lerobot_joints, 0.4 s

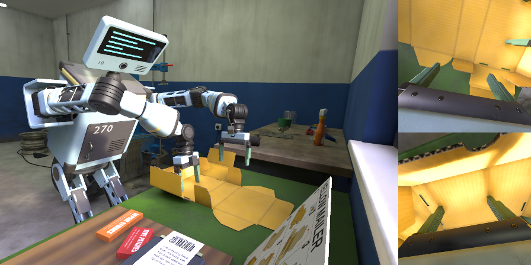R joints 130 -1 -121 79 -86 60 -98, 552 32 17, 21 -1 -98, 5 100 0, 100. L joints 130 19 -116 56 -65 72 -63, 673 179 104, 6 -11 -99, -100 5 -7, 110. Torso joints 378. Base. Camera 1008 -647 375, -52 84 -18, 84 54 5
{"right_j1.pos": 129.5, "right_j2.pos": -0.9, "right_j3.pos": -121.0, "right_j4.pos": 79.2, "right_j5.pos": -85.8, "right_j6.pos": 59.8, "right_j7.pos": -98.1, "right_grip.pos": 91, "left_j1.pos": 130.5, "left_j2.pos": 19.3, "left_j3.pos": -115.9, "left_j4.pos": 55.5, "left_j5.pos": -64.6, "left_j6.pos": 72.2, "left_j7.pos": -62.6, "left_grip.pos": 100, "t1.pos": 378.4, "forward.pos": 0.0, "left.pos": 0.0, "turn_left.pos": 0.0}

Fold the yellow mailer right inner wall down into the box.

{"right_j1.pos": 128.5, "right_j2.pos": -0.9, "right_j3.pos": -121.5, "right_j4.pos": 78.7, "right_j5.pos": -86.2, "right_j6.pos": 58.9, "right_j7.pos": -98.0, "right_grip.pos": 91, "left_j1.pos": 126.9, "left_j2.pos": 19.0, "left_j3.pos": -116.2, "left_j4.pos": 54.8, "left_j5.pos": -66.0, "left_j6.pos": 69.1, "left_j7.pos": -63.0, "left_grip.pos": 100, "t1.pos": 377.9, "forward.pos": -0.1, "left.pos": 0.0, "turn_left.pos": 0.0}
